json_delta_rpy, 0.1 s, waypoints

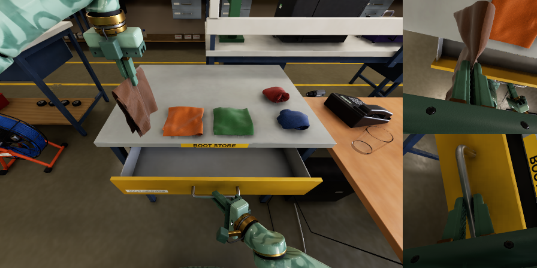R 379 -51 718, 74 53 -42, 50 0 87, 12. L 582 192 1040, 3 0 -100, -1 -100 0, 3. Base. Head 0 49. Camera 193 0 1261, 66 0 -75, 0 -100 0

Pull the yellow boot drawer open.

{"right": {"position": {"x": -6.6, "y": -1.0, "z": 1.5}, "rotation": {"roll": -0.1, "pitch": -0.1, "yaw": 0.0}, "grip": 0.00}, "left": {"position": {"x": 0.0, "y": 0.2, "z": 0.6}, "grip": 0.00}, "base": {"forward": -0.6, "left": -0.1, "turn_left": 0.0}, "head": {"pan": 0.0, "tilt": -0.6}}
